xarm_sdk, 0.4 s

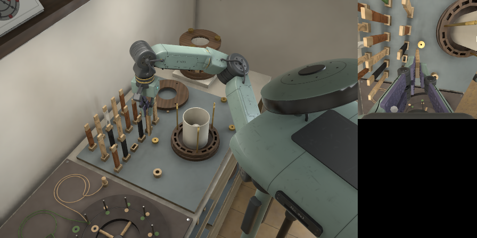R 619 175 1069, 1 0 -100, -82 -58 -1, 7. Base. Camera -141 603 1916, 56 -42 -72, -60 -80 0
arm.set_servo_cartesian([618.7, 175.4, 1069.0, -179.6, 0.0, -54.7])
arm.set_gripper_position(48)
base.move(0.0, 0.0, 0.0)

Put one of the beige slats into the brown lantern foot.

arm.set_servo_cartesian([581.8, 92.2, 1075.0, -179.9, 0.0, -45.0])
arm.set_gripper_position(0)
base.move(-0.1, -0.2, 0.0)
